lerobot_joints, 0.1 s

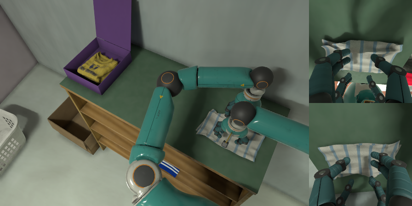R joints 139 33 -79 98 101 -86 1, 433 96 905, 14 5 -99, -9 100 4, 49, tips 0 -33 145, 12 32 147, -12 32 146. L joints 126 54 -72 88 -73 103 -21, 523 103 906, -14 3 -99, 8 -100 -4, 48, tips 0 34 146, 12 -32 147, -12 -32 147. Torso joints 322. Base. Camera -26 42 1758, 41 37 -83, 61 -79 -6
{"right_j1.pos": 139.1, "right_j2.pos": 32.5, "right_j3.pos": -78.7, "right_j4.pos": 98.3, "right_j5.pos": 101.0, "right_j6.pos": -86.1, "right_j7.pos": 1.5, "right_grip.pos": 39, "right_thumb_x.pos": 0.0, "right_thumb_y.pos": -33.4, "right_thumb_z.pos": 145.2, "right_index_x.pos": 11.5, "right_index_y.pos": 32.2, "right_index_z.pos": 146.6, "right_middle_x.pos": -11.5, "right_middle_y.pos": 32.3, "right_middle_z.pos": 146.5, "left_j1.pos": 125.6, "left_j2.pos": 53.7, "left_j3.pos": -72.1, "left_j4.pos": 87.6, "left_j5.pos": -72.7, "left_j6.pos": 102.9, "left_j7.pos": -21.3, "left_grip.pos": 38, "left_thumb_x.pos": 0.0, "left_thumb_y.pos": 33.5, "left_thumb_z.pos": 145.5, "left_index_x.pos": 11.5, "left_index_y.pos": -32.0, "left_index_z.pos": 146.7, "left_middle_x.pos": -11.5, "left_middle_y.pos": -32.1, "left_middle_z.pos": 146.8, "t1.pos": 322.2, "forward.pos": 0.0, "left.pos": 0.0, "turn_left.pos": 0.0}

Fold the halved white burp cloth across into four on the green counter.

{"right_j1.pos": 139.3, "right_j2.pos": 32.7, "right_j3.pos": -80.0, "right_j4.pos": 98.8, "right_j5.pos": 101.2, "right_j6.pos": -84.8, "right_j7.pos": 1.5, "right_grip.pos": 39, "right_thumb_x.pos": 0.0, "right_thumb_y.pos": -33.7, "right_thumb_z.pos": 145.2, "right_index_x.pos": 11.5, "right_index_y.pos": 32.8, "right_index_z.pos": 146.8, "right_middle_x.pos": -11.5, "right_middle_y.pos": 32.9, "right_middle_z.pos": 146.6, "left_j1.pos": 125.1, "left_j2.pos": 53.6, "left_j3.pos": -72.3, "left_j4.pos": 87.8, "left_j5.pos": -73.1, "left_j6.pos": 102.4, "left_j7.pos": -21.1, "left_grip.pos": 39, "left_thumb_x.pos": 0.0, "left_thumb_y.pos": 33.9, "left_thumb_z.pos": 145.6, "left_index_x.pos": 11.5, "left_index_y.pos": -32.3, "left_index_z.pos": 146.7, "left_middle_x.pos": -11.5, "left_middle_y.pos": -32.4, "left_middle_z.pos": 146.9, "t1.pos": 322.6, "forward.pos": 0.0, "left.pos": 0.1, "turn_left.pos": 0.0}
